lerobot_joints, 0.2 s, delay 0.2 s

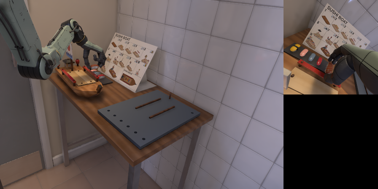R joints -63 16 95 -29 -83 45, 421 484 962, 5 2 -100, 97 25 6, 50, tips 19 22 148, 31 91 150, 8 91 150, -13 49 74. Torso joints 760. Base. Camera 230 -644 1372, 38 80 -46, 92 -37 10
{"j1.pos": -63.5, "j2.pos": 16.1, "j3.pos": 95.4, "j4.pos": -29.2, "j5.pos": -83.3, "j6.pos": 45.0, "grip.pos": 43, "thumb_x.pos": 19.4, "thumb_y.pos": 22.2, "thumb_z.pos": 148.3, "index_x.pos": 30.9, "index_y.pos": 91.3, "index_z.pos": 149.8, "middle_x.pos": 8.1, "middle_y.pos": 91.3, "middle_z.pos": 149.8, "ring_x.pos": -13.3, "ring_y.pos": 49.4, "ring_z.pos": 73.8, "t1.pos": 759.8, "forward.pos": 0.0, "left.pos": 0.0, "turn_left.pos": 0.0}

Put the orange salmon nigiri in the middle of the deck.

{"j1.pos": -71.4, "j2.pos": 9.9, "j3.pos": 103.5, "j4.pos": -31.8, "j5.pos": -88.8, "j6.pos": 49.7, "grip.pos": 40, "thumb_x.pos": 19.5, "thumb_y.pos": 24.8, "thumb_z.pos": 148.0, "index_x.pos": 30.7, "index_y.pos": 90.7, "index_z.pos": 149.4, "middle_x.pos": 8.0, "middle_y.pos": 90.7, "middle_z.pos": 149.1, "ring_x.pos": -13.3, "ring_y.pos": 48.9, "ring_z.pos": 74.5, "t1.pos": 759.8, "forward.pos": 0.1, "left.pos": 0.0, "turn_left.pos": 0.0}
